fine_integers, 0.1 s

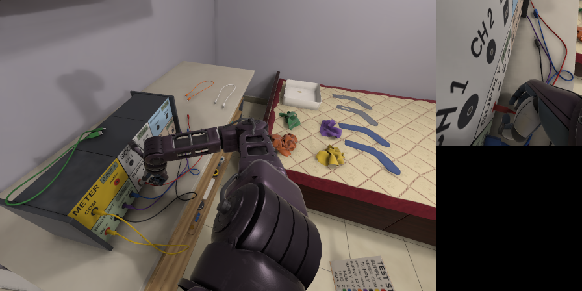R 459 -281 840, 40 58 -71, 1 -77 -63, 11, tips 14 23 91, 14 56 92, 5 37 62, -8 34 55, -18 33 50. Base. Head -65 44. Camera 85 -77 1368, 30 -64 -70, -91 -42 0
45867,-28106,84034,-24135,1715,-5008,1087,1426,2293,9052,1429,5609,9186,528,3669,6231,-798,3351,5512,-1822,3273,4993,0,0,0,-11345,7766

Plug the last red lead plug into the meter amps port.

44770,-29056,85080,-24132,1713,-5012,1451,1426,1893,9052,1429,6009,9186,527,3680,6254,-801,3352,5518,-1816,3263,5049,3,1,0,-11339,7763
